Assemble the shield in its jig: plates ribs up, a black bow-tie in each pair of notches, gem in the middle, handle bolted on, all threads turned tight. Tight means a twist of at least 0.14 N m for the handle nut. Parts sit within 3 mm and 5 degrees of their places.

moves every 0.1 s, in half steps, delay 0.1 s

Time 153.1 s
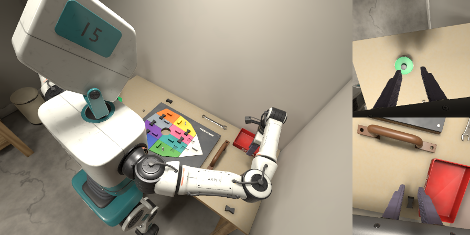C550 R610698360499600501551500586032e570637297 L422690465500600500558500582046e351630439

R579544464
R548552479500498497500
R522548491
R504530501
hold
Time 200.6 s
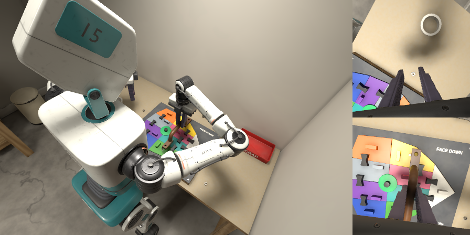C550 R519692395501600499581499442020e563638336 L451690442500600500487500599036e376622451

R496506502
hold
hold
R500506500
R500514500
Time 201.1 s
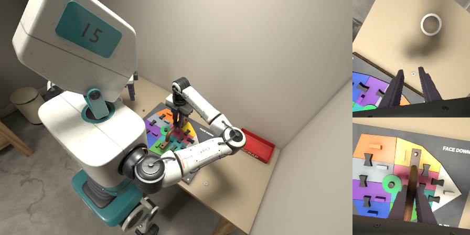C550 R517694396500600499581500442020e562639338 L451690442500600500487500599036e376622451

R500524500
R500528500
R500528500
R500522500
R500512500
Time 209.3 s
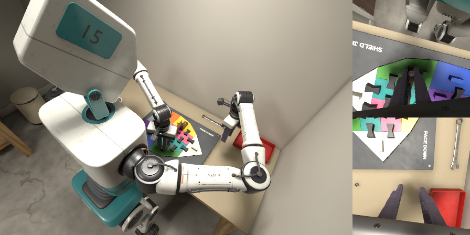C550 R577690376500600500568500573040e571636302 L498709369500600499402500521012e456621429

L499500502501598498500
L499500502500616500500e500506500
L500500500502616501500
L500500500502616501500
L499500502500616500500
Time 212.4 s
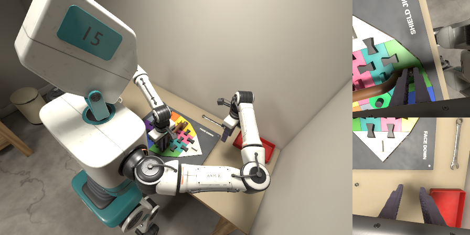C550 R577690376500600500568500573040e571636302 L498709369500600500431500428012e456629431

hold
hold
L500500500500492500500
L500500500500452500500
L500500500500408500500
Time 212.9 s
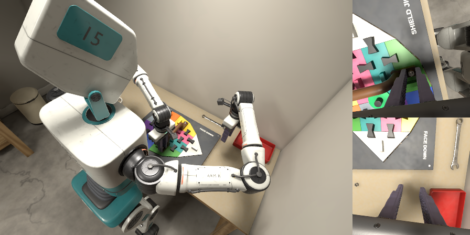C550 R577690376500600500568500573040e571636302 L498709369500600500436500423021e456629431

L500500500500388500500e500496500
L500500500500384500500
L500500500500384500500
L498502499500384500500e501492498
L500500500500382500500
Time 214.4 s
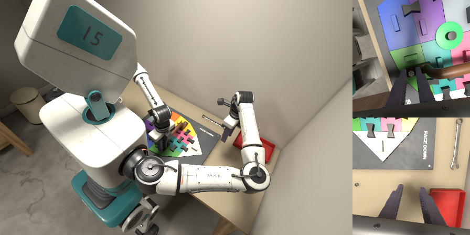C550 R577690376500600500568500573040e571636302 L498710369500600500557500582021e456625430

L500500500500382500500
L500498500499384502500
L500500500499384502500e501490498
L500500500500384500500
L500500500500384500500e501486496
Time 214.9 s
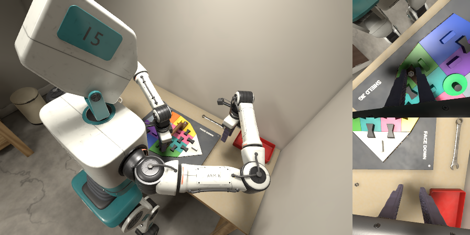C550 R577690376500600500568500573040e571636302 L498709369500600500453500588021e456623429

L500500500500384500500
L502500501500392500479
L500500500500432500500
L500500500500474500500
hold
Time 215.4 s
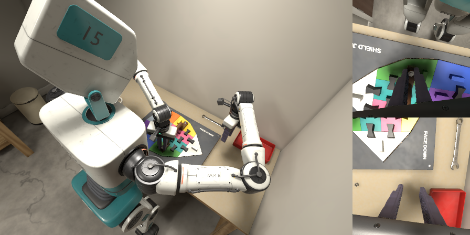C550 R577690376500600500568500573040e571636302 L498710369500600500403500524013e456620428

L500500500500508500500
L500500500500550500500e500500500
L500500500500594500500
L500500500500612500500
L500500500500616500500e499512504
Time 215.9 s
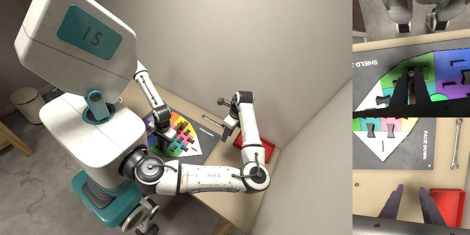C550 R577690376500600500568500573040e571636302 L498710369500600500424500565013e456621429

L500500500500616500500
L500500500500616500500
L499500502500616500500e499504502
L499500502500618500500
L498500499500618500500
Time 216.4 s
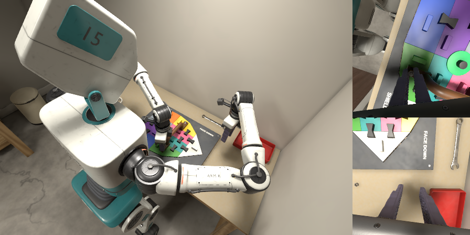C550 R577690376500600500568500573040e571636302 L498710369500600500522500598013e456624429

L498500499500616500500
L499500502500616500500e499502502
L499500502500616500500
L499500502500616500500
L500500500500618500500
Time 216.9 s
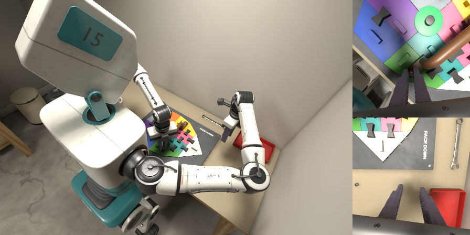C550 R577690376500600500568500573040e571637302 L498710369500600500597500526013e456626430

L500500500500618500500e500500500
L500500500500616500500
L500500500500616500500
L500500500500616500500
L500500500500616500500e500502500
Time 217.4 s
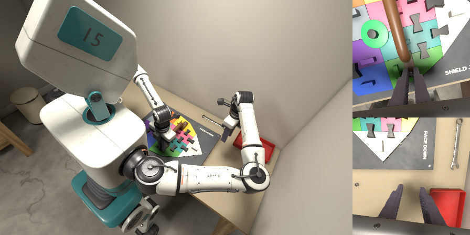C550 R577690376500600500568500573040e571637302 L498710369500600500567500426013e456628430

L500500500500618500500
L500500500500618500500
L500500500500616500500e498500503
L500500500500616500500
L500500500500608500500
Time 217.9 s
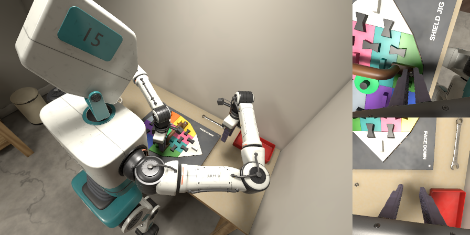C550 R577690376500600500568500573040e571637302 L498710369500600501465501406013e456629430

L500500500499568502500
L500500500499526502500
hold
hold
L500500500500500500510
L500500500500500500509
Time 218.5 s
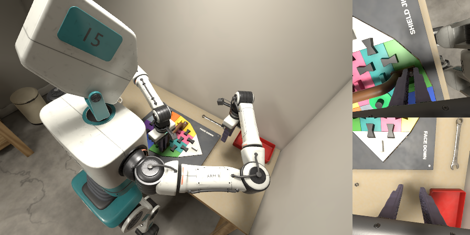C550 R577690376500600500568500573040e571637302 L498710369500600500430500428013e456630431

hold
hold
L500500500500492500500
L500500500500450500500
L500500500500408500500e500492500
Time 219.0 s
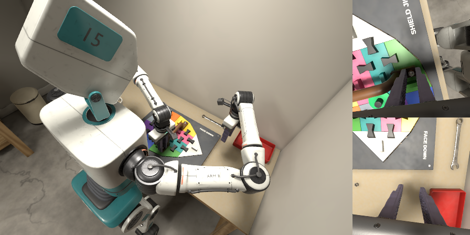C550 R577690376500600500568500573040e571637302 L498710369500600500435500424022e456630431

L500500500500388500500
L500500500500384500500
L498500499500384500500e501496498
L500500500500384500500
L500500500500384500500e501494498
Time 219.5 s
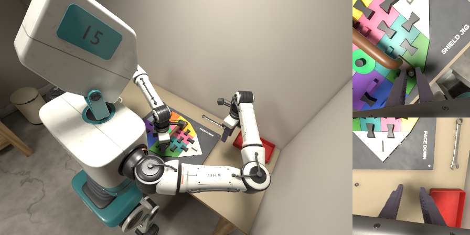C550 R577690376500600500568500573040e571636302 L498710369500600500533500406022e456629431

L499500502502382501500
L500500500502382501500e501488496
L500500500500384500500
L500498500500384500500
L500498500500384500500
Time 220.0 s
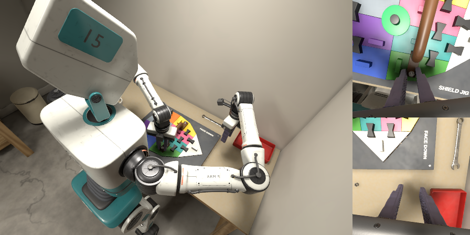C550 R577690376500600500568500573040e571637302 L498710370500600500599500487022e456627430

L498502499500384500500
L500502500500384500500e501490498
L500500500500384500500
L501500498500384500500
L500502500499384502500e500490497
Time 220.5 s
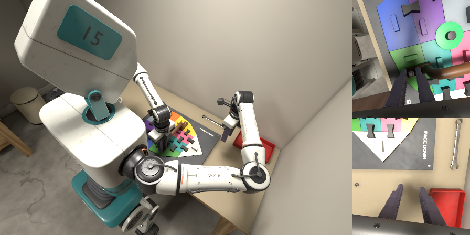C550 R577690376500600500568500573040e571636302 L498710369500600500558500582022e456625430

R500500500 L500500500499382502500
L500498500500382500500
L500498500500384500500
L500500500500384500500
L500500500500384500500e501486496
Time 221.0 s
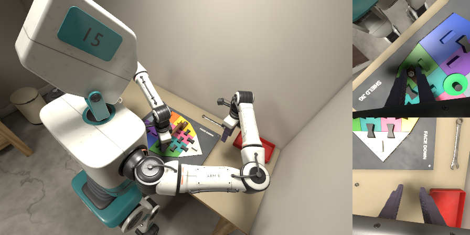C550 R577690376500600500568500573040e571637302 L498710369500600500454500589022e456623429

L500500500500384500500
L500500500500392500479
L500500500499432502500
hold
L500500500500496500500
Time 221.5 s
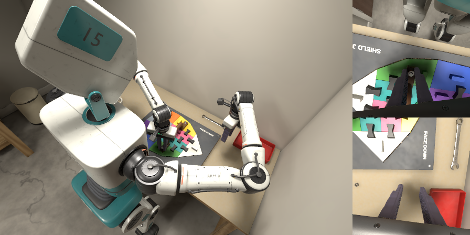C550 R577690376500600500568500573040e571637302 L498710369500600500403500525013e456621428

L500500500500508500500
L500500500500548500500
L500500500500592500500e500506503
L500500500500612500500
L500500500500616500500
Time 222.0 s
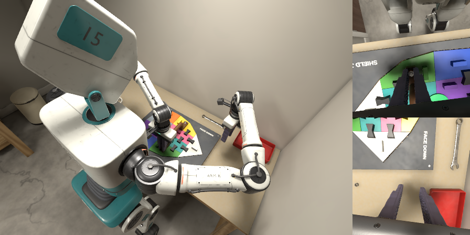C550 R577690376500600500568500573040e571636302 L498710369500600500424500565013e456622429

L500500500500616500500e498506503
L499500502498616499500
L500500500500618500500
L500500500500618500500e502508501
L500500500500616500500
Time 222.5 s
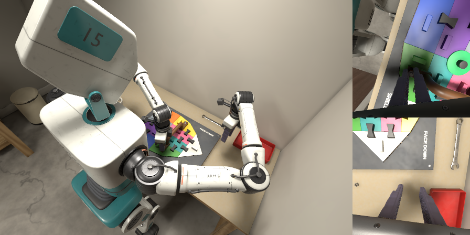C550 R577690376500600500568500573040e571637302 L498710369500600500523500597012e456625430

L500500500500616500500
L500500500500616500500e500504500
L500500500500616500500
L500500500498616499500
L500500500498618499500e499502502
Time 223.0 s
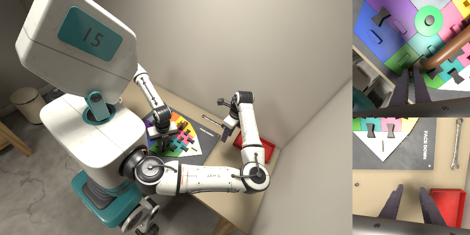C550 R577690376500600500568500573040e571637302 L498710369499600500597500525012e456626430

L500500500500618500500
L500500500500616500500
L500500500500616500500
L499500502498616499500e499502502
L498500499498616499500
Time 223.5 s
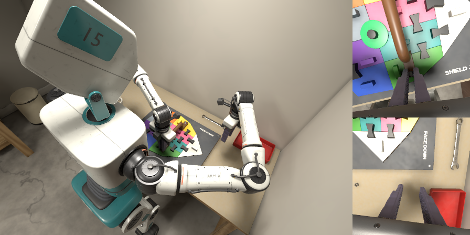C550 R577690376500600500568500573040e571637302 L498710369500600500567500426012e456628430

L500500500500616500500
L500500500500618500500
L500500500500618500500e499500502
L499500502500616500500
L500500500500608500500
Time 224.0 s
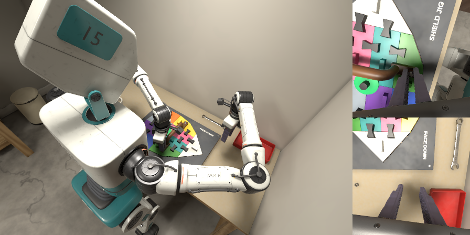C550 R577690376500600500568500573040e571636302 L498710369500600500465500406012e456629430

L500500500500568500500
L500500500500524500500
hold
hold
L499500502500500500510
L500500500500500500509
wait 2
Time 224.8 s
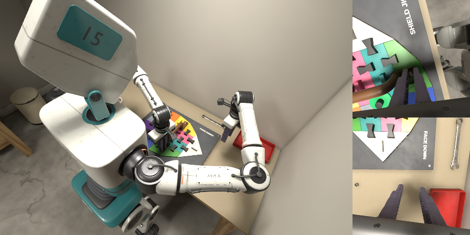C550 R577690376500600500568500573040e571636302 L498710369500600500430501428012e456630431

hold
hold
L500500500500474500500
L500500500500428500500e500496500
L500500500500396500500
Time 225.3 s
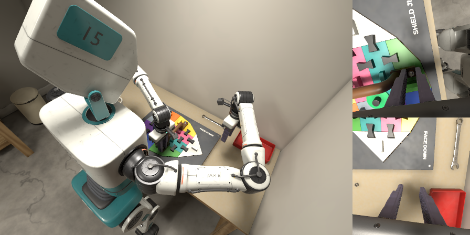C550 R577690376500600500568500573040e571636302 L498710369500600500442500419021e456630431

L500500500500386500500e500494500
L500500500500384500500
L500500500500382500500e501494498
L498500499500382500500
L500500500500384500500e500490497
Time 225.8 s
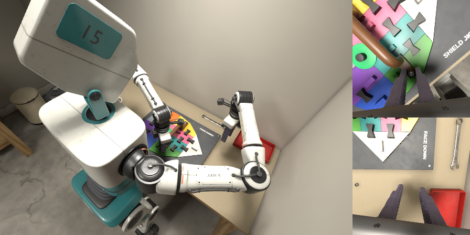C550 R577690376500600500568500573040e571636302 L498710369500600500544500410021e456629430

L500500500500384500500
L500498500500384500500
L500498500500384500500
L499502502500384500500e501494498
L500502500499384502500
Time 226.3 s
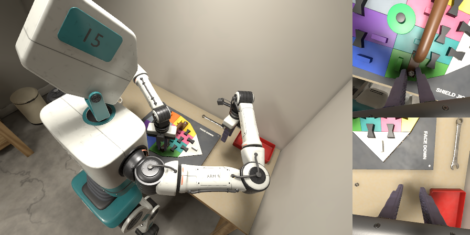C550 R577690376500600500568500573040e571637302 L498710369500600500600500497021e456628430

L500500500499384502500
L500500500500382500500e502492497
L500498500502382501500
L498500499500384500500
L500502500500384500500e500490497
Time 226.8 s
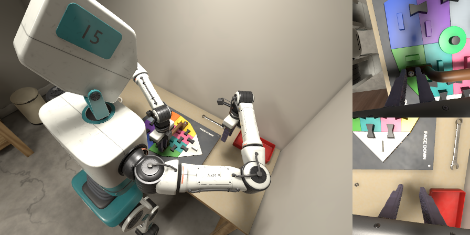C550 R577690376500600500568500573040e571636302 L498710369500600500548500588021e456626430

L500500500500384500500
L501498498499384502500
L500498500500384500500e500488497
L500500500500384500500
L500500500500384500500
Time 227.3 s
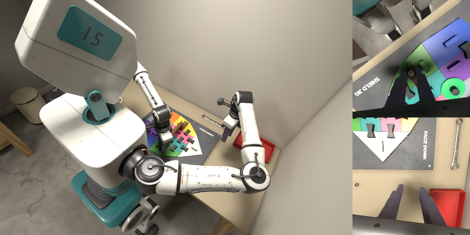C550 R577690376500600500568500573040e571636302 L498710369500600500445500583021e456623429

L500500500500384500500e500486497
L500500500500410500479
L500500500500456500500
hold
hold
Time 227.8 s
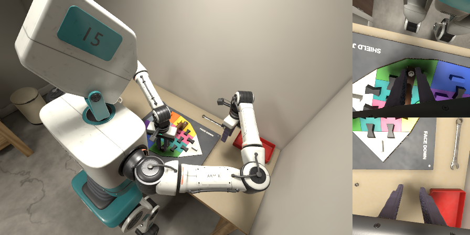C550 R577690376500600500568500573040e571636302 L498710369500600500403500525015e456621428

hold
hold
L500500500500526500500
L500500500500572500500
L500500500500604500500
L500500500500614500500e500510503
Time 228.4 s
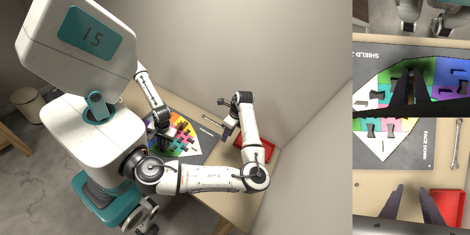C550 R577690376500600500568500573040e571636302 L498710369500600500412500548012e456622429

L500500500500616500500
L500502500500618500500
L500500500500618500500e500504500
L500500500500616500500
L500500500500616500500
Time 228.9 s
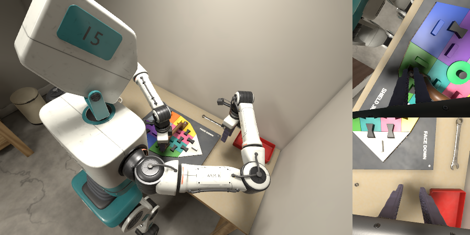C550 R577690376500600500568500573040e571636302 L498710369500600500501500600012e456624429

L498500499500616500500
L500500500500618500500e500502500
L500500500500618500500
L500500500500616500500
L500500500500616500500
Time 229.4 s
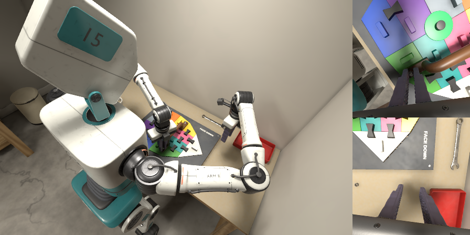C550 R577690376500600500568500573040e571637302 L498710369500600500589500545012e456626430

L500500500500616500500e500500500
L499500502500616500500
L499500502500618500500
L500500500500618500500e500502500
L500500500500616500500
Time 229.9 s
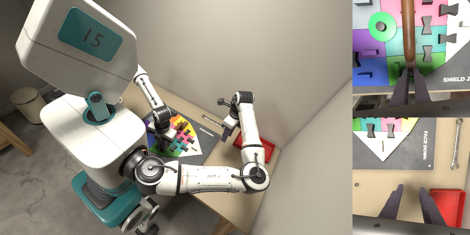C550 R577690376500600500568500573040e571637302 L498710369500600500581500441012e456628430

L500500500500616500500
L500500500500618500500e499502502
L500500500500618500500
L500500500500616500500
L500500500500616500500e498502503
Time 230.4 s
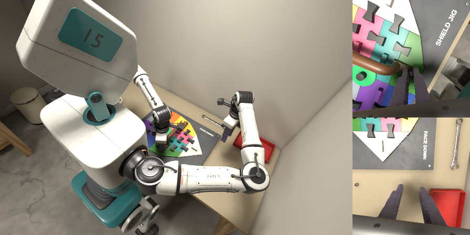C550 R577690376500600500568500573040e571637303 L498710369500600501485501401012e456629430

L500500500500590500500
L500500500500544500500
hold
hold
L500500500500500500510
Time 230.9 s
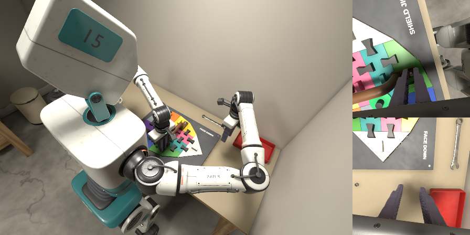C550 R577690376500600500568500573040e571637303 L498710369500600500430500429012e456630430

L500500500500500500509
hold
hold
L500500500500492500500
L500500500500452500500
L500500500500408500500
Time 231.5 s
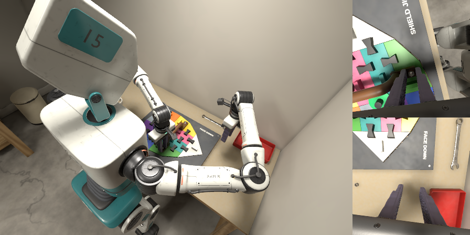C550 R577690376500600500568500573040e571637303 L498710369500600500435500424022e456630430

L500500500500388500500e500496500
L500500500500384500500
L500500500500384500500e501494498
L500502500500384500500
L500500500500384500500e500488497
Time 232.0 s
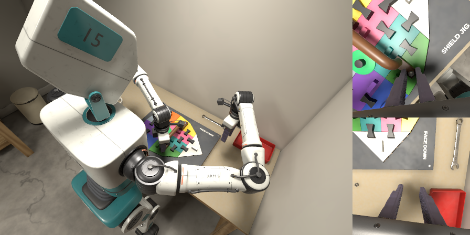C550 R577690376500600500568500573040e571637302 L498710369500600500532500405021e456629430

L498500499500384500500
L500498500500384500500
L500498500500382500500
L499500502500382500500e500492500
L500502500499384502500
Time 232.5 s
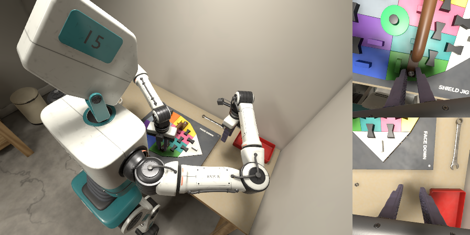C550 R577690376500600500568500573040e571637303 L498710369500600500599500486021e456627430

L500502500499384502500e501486496
L500500500502384501500
L500498500502384501500
L500500500500384500500
L500500500500384500500
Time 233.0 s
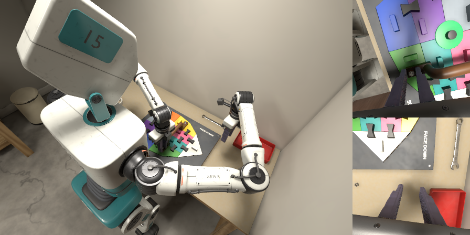C550 R577690376500600500568500573040e571637303 L498710369500600500559500581021e456624429

L500500500500384500500e500484497
L500500500500384500500
L500500500500382500500
L500500500500382500500
L500500500500384500500e501486496
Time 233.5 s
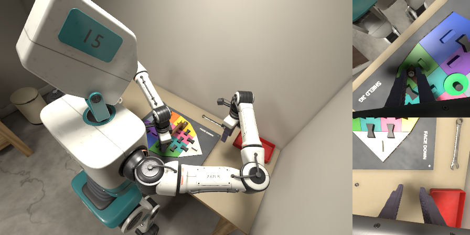C550 R577690376500600500568500573040e571637303 L498710369500600500455500589021e456622428

L500500500500384500500
L500500500500392500479e499482494
L500500500500432500500
hold
hold
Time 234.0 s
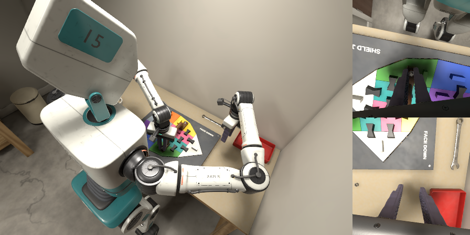C550 R577690376500600500568500573040e571637303 L498710369500600500403500526013e456618427

L500500500498508499500
L500500500498544499500
L500500500500586500500
L500500500500606500500e500510503
L500500500500608500500
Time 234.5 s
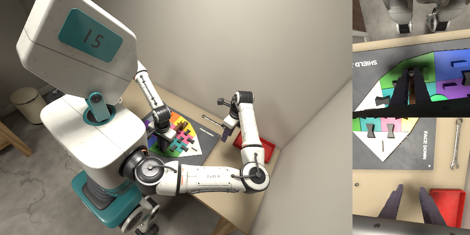C550 R577690376500600500568500573040e571637303 L498710369500600500423500564013e456620428

L500500500500610500500
L500500500500610500500
L499500502500610500500e500512503
L499500502500608500500
L497500500500608500500
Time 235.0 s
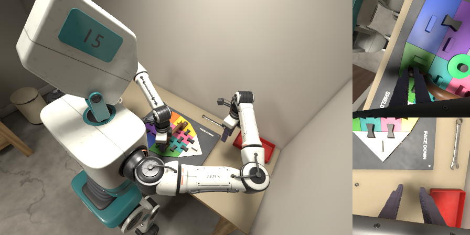C550 R577690376500600500568500573040e571637303 L498710369500600500515500599013e456623429

L497500500500610500500e500504500
L497500500500610500500
L499500502502610501500
L499500502502610501500
L499500502500610500500e500502500
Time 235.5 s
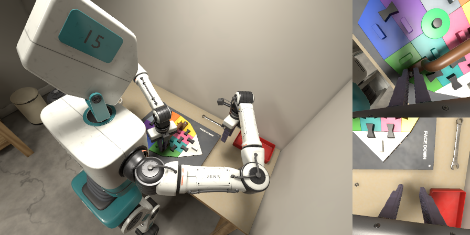C550 R577690376500600500568500573040e571637303 L498710369500600500592500539013e456626430

L499500502500610500500
L499500502500610500500
L499500502500608500500
L499500502500608500500e500502500
L500500500500610500500
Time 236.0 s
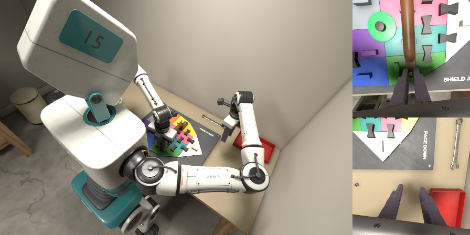C550 R577690376500600500568500573040e571637303 L498710369500600500581500442013e456628430

L500500500500610500500
L500500500500610500500e500506503
L500500500498602499500
L500500500500564500500
L500500500500524500500
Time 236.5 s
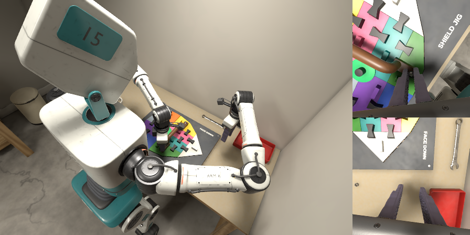C550 R577690376500600500568500573040e571636303 L498711369500600500499500400013e456629430

hold
hold
L500500500500502500510
L500500500500502500508
hold
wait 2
